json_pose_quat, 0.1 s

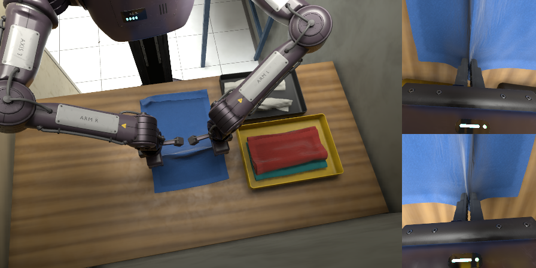R 424 -92 64, 0 0 -100, 100 -8 0, 4. L 447 122 65, 1 0 -100, -100 8 -1, 4. Base. Camera 693 -45 1012, -30 13 -94, 30 95 3
{"right": {"position": [0.424, -0.092, 0.064], "rotation": [0.001, 0.733, 0.680, 0.000], "gripper": 0.004}, "left": {"position": [0.447, 0.122, 0.065], "rotation": [0.002, -0.679, 0.734, -0.002], "gripper": 0.004}, "base": [0.000, 0.000, 0.000]}

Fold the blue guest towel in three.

{"right": {"position": [0.427, -0.092, 0.105], "rotation": [0.004, 0.730, 0.683, 0.002], "gripper": 0.000}, "left": {"position": [0.448, 0.122, 0.105], "rotation": [0.003, -0.682, 0.731, -0.006], "gripper": 0.000}}
